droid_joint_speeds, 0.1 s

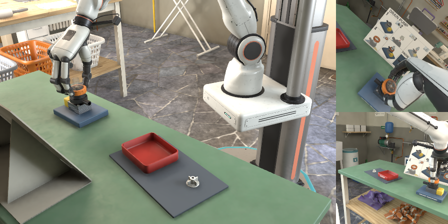R joints 10 19 93 21 53 -78, 700 -1 887, 1 -1 -100, 82 57 0, 50, tips 22 31 176, 34 102 178, 9 102 177, -14 61 80, -31 59 72. Torso joints 350. Camera 798 1101 1355, -31 -82 -47, -93 36 -2

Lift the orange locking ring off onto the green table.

[0.04, 0.12, -0.21, -0.04, 0.39, -0.50, 0.74, 0.000, 0.000, 0.000, 0.000, 0.000, 0.000, 0.000, 0.000, 0.000, 0.000, 0.000, 0.000, 0.000, 0.000, 0.000, 0.000]
